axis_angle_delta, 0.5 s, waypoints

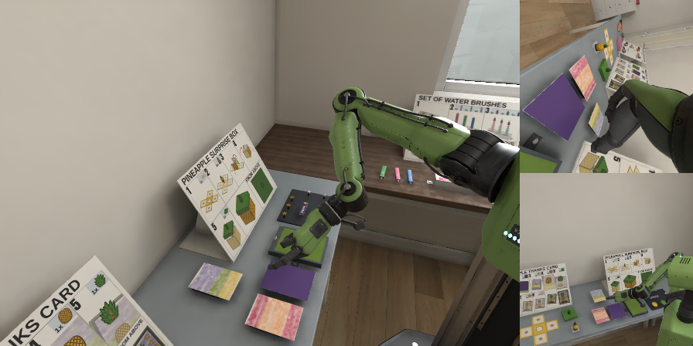R 429 -343 121, 43 -57 -70, 80 60 1, 60, tips 15 -1 124, 20 32 83, 4 117 124, -9 30 78. Camera 745 150 728, -38 -76 -53, -89 45 -2

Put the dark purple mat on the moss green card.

position: -1.8 1.2 -2.6; rotation: -0.04 0.84 0.54 6.4; gripper: 6.0; thumb: 0.0 0.0 0.0; index: 0.0 0.0 0.1; middle: 0.0 0.0 0.0; ring: 0.0 0.0 0.0
